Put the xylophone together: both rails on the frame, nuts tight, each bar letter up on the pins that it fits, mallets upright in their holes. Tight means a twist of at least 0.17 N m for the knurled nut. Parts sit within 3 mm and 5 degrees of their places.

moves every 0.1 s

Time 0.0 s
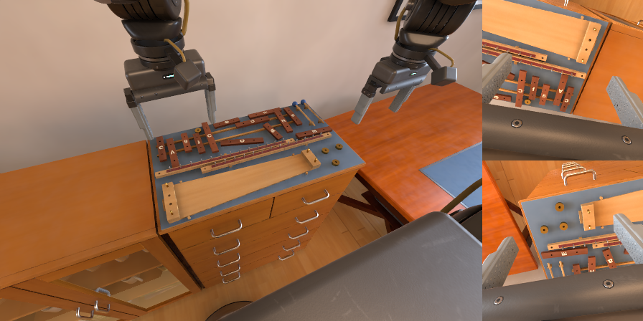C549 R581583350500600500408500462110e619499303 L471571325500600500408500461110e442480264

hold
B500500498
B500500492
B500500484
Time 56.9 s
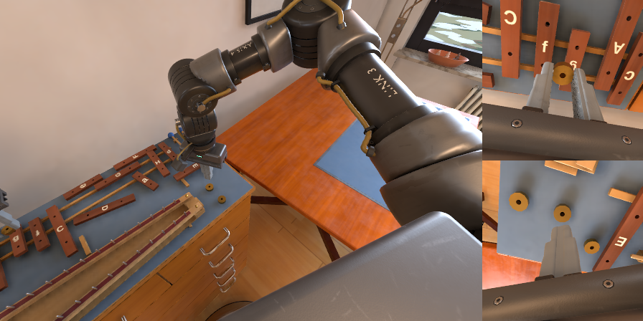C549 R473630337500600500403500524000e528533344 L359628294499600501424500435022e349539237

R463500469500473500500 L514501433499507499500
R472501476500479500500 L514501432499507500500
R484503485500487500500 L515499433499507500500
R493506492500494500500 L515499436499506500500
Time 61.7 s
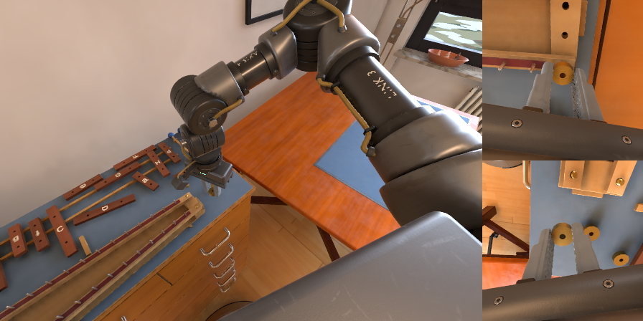C549 R477631326499600500407499537022e529534344 L369632248500600500415500447022e343548196

R453495498500463499500
R460498499500469500500
R475503499500480501500
R488506500500490501500
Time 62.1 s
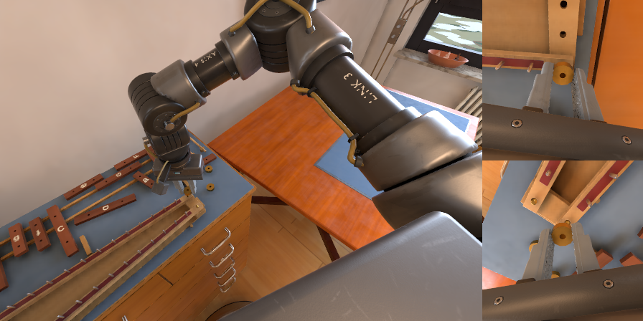C549 R462630326500600500400500494022e515532338 L369632248500600500415500447022e344548196

R497506500
L501499500
hold
hold
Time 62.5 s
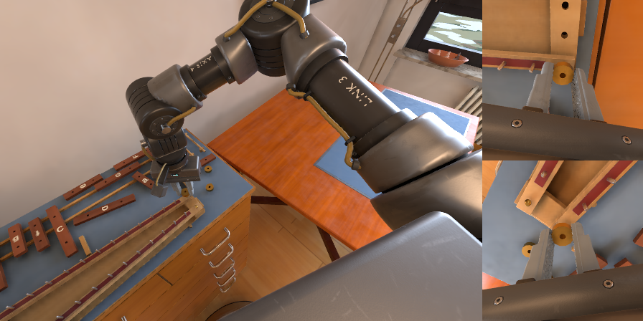C549 R460632326500600500400500492022e513533337 L369632248500600500415500447022e343548196

hold
R501502499 L500502500
R501504499 L500504500
R501506499 L500505500
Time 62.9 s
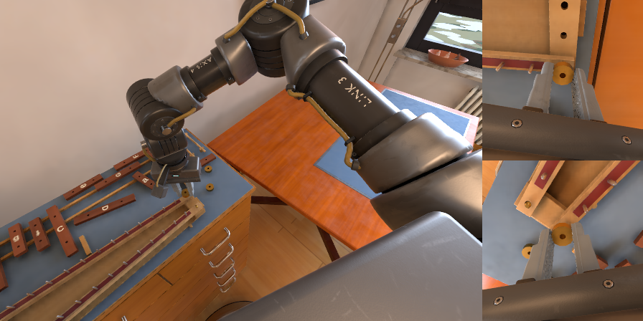C549 R460633325500600500400500492022e513534337 L369633248500600500415500447022e343548196

R500505500500504500500 L500505500500504500500
R500503500500524500500 L500503500500524501500
R500501500500545500500 L500502500500546501500
R500500500500557501500 L500502500500558500500
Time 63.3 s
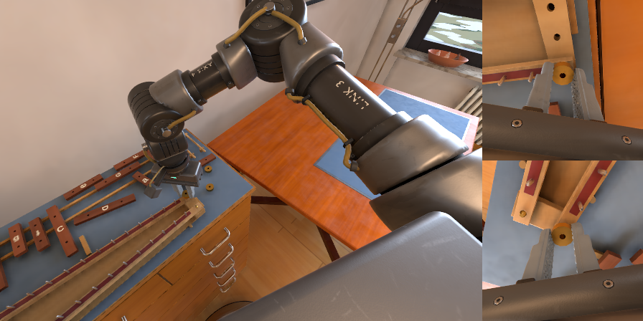C549 R460634325500600500403500523022e513537338 L369634248500600501403500477022e343549196

R500500500500560501500 L500502499500561500500e501499500
R499500500500561500500e502510503 L500502499500562501500
R499501500500562500500e499502500 L500502499500562501500
R499501500500561501500 L500502499500562501500
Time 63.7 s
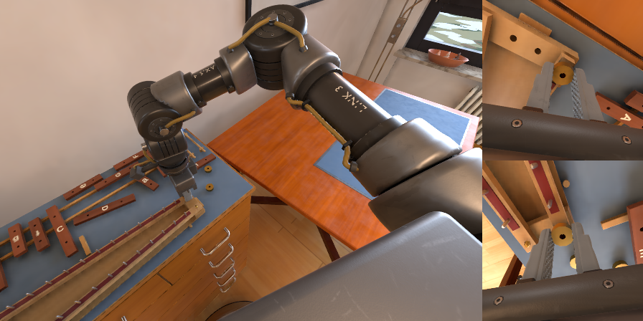C549 R460634325500600500454500589022e514540340 L369634248500600501419500558022e343548196

R499501500500561501500e501497500 L500502499500562501500
R499500500500561501500 L499502500500562501500
R499500500500560500500e499498499 L499502500500561501500
R499500500500561500500e500500500 L499502500500562501500
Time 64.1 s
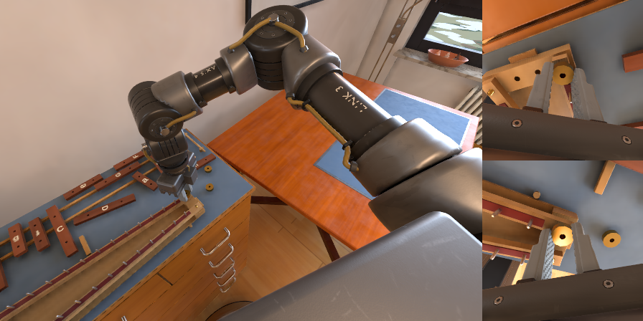C549 R460634325500600500538500593022e514540340 L369634248500600500492500600022e343549196

R499501500500561500500e500500500 L499502500500562501500
R499501500500561500500e500499500 L499502500500562501500
R499501500500561500500 L499502500500562501500
R500501500500561501500e500500500 L499502500500562501500
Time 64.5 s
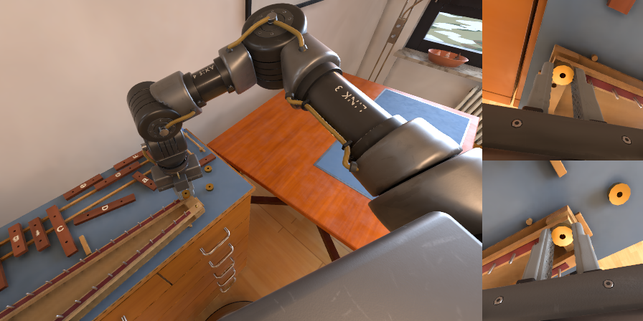C549 R460634325500600501595500531022e514541340 L369634248500600500571500571022e343549196

R500501500500561501500 L499502500500562501500
R500501500500561500500e499497499 L499502500500562501500
R500500501499561500500e502499501 L499502500500562501500
R500500501499560501500e501499500 L499502500500561501500
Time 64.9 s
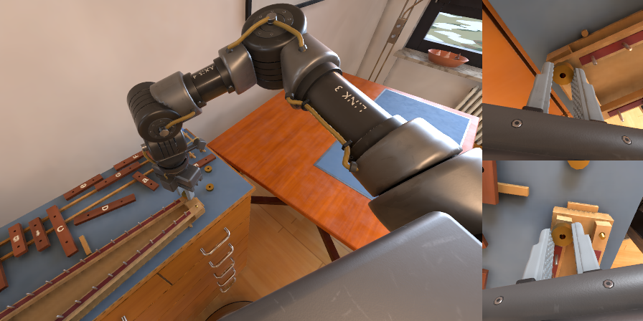C549 R460634325500600501585500448022e514540340 L369634248500600500600500491022e343549196

R500500501500561501500e501500501 L499502500500561501500e501498500
R500501501500561500500e501502501 L500502500500562501500
R500501500500560500500e500499500 L500502500500561501500
R501500500500561500500 L500502500500562501500
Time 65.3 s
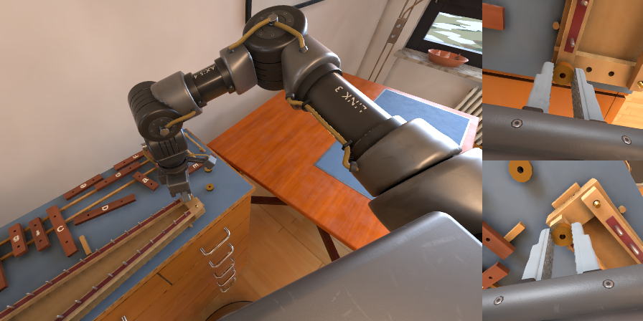C549 R460634325500600500516500401022e514540340 L369634248500600500558500419022e343549196

R501500500500561500500e500499500 L500502500500562500500
R500500500500561501500e500500500 L500502500500562500500
R500500500500556500500 L500502500500557501500
R500500500500537500500 L500502500500537501500
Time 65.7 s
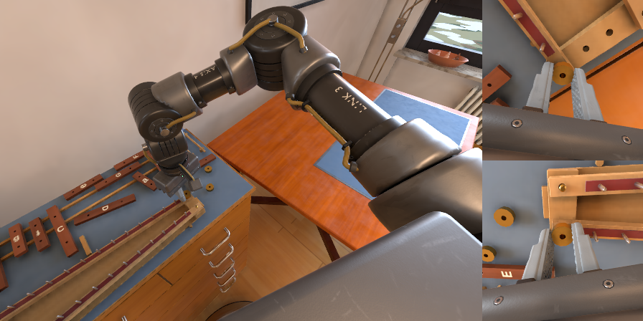C549 R460634325500600501438500422022e515542340 L369634248500600500478500402022e343549196

L500501500500516500500
R500500500500503500500
hold
hold
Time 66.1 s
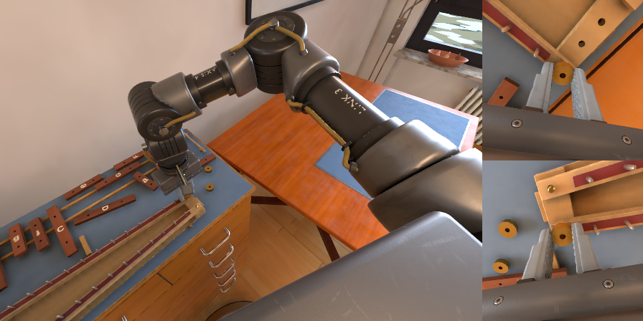C549 R460634325500600501427500431022e515543340 L369634248500600500465500406022e343549196

R500500500500475500515e500493499 L500502500500476500514
R500500500500451500509 L500501500500451500509
R500500500500438500500e498484496 L500501500500437500500
R500500501500438500500 L500501500500436500500e499498500
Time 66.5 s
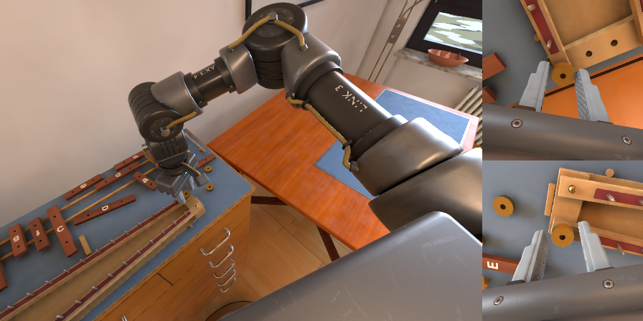C549 R460634325500600500474500403031e514539339 L369634248500600500520500402031e343549196

R500500500500438500500 L500500499500437499500
R500500500500437500500 L501500500501437500500
R500500500501437500500 L501500499500436500500
R500499500501437500500e494484492 L500500500500436500500e500498500
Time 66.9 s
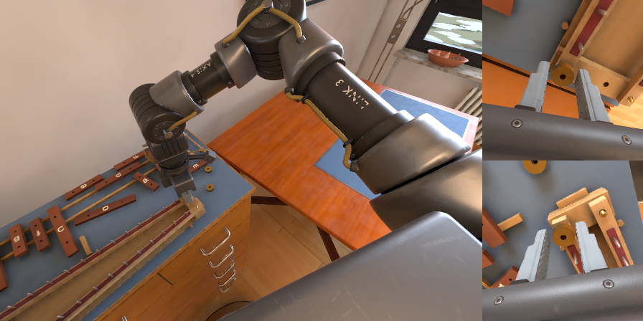C549 R460635326500600500558501419031e513534337 L369635248500600500589500453031e343550196

R500500500500437500500 L500500500500436500500
R500499500500437500500 L500499500501437500500
R501499500500437500500e494485491 L501499500501437500500
R501500500501438500500 L501500500500437499500
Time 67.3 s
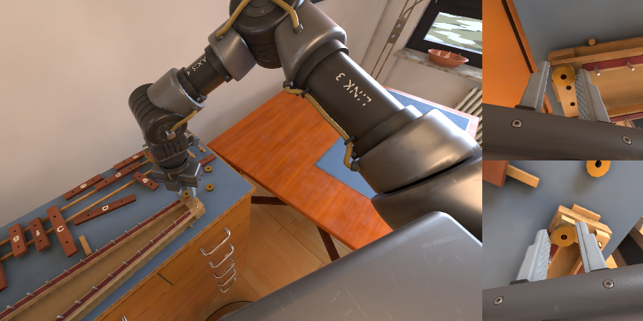C549 R460634325500600500600500495031e510528334 L369634247500600501591500541031e344549196

R500500500501438500500e496493495 L500500500500437499500e500497501
R500500500500437500500 L500500500500436500500
R500500500500437500500e501501501 L500499501500436500500
R501500500500438500500 L501500500500437499500
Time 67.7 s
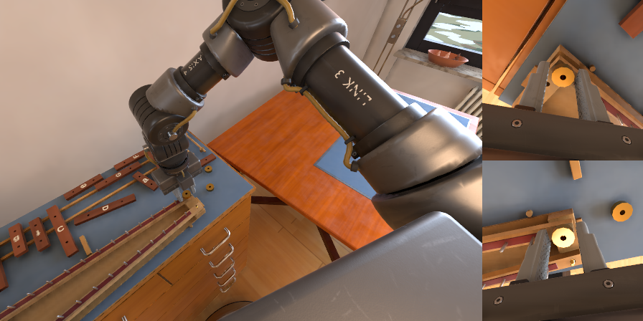C549 R460634325500600500568500573031e509525332 L369634248500600500526500597031e344549196

R501500500500437500500e501502501 L501500500500436499500
R500499500500437500500e500500500 L500500499500436500500
R500500499500438500500e500502501 L500500500500437500500
R500500500501438500500e499499499 L500500500500437500500
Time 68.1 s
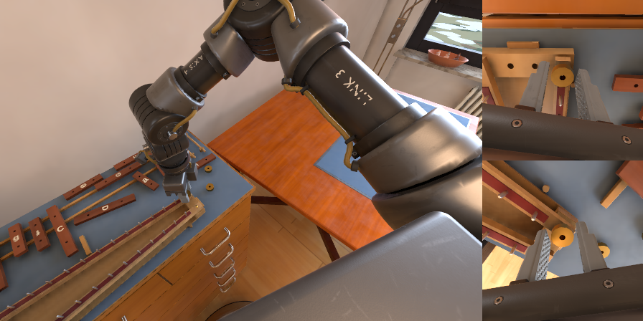C549 R460634325500600500486500599031e509525332 L369634248500600501440499580031e344549196

R500500500501438500500e500500500 L500500500500437499500
R500499500500437500500e501501501 L500499500500437499500
R500500500500437499500e500500500 L501499500500437500500
R501500500500438500500e500500500 L501500500500437500500
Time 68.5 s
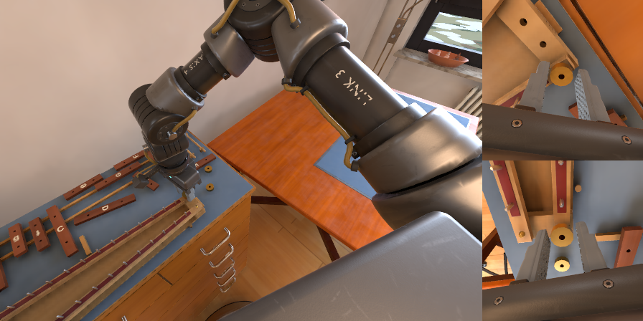C549 R460634325500600500415500552031e509525332 L369634248500600500400500504031e343549196

R501500500500437500500e499499499 L500500500500436500500
R500500500500446500469 L500500500500445499469
R500500500500487500500 L500500500500487500500
R500500500500532500500 L500500499500532500500e501498501
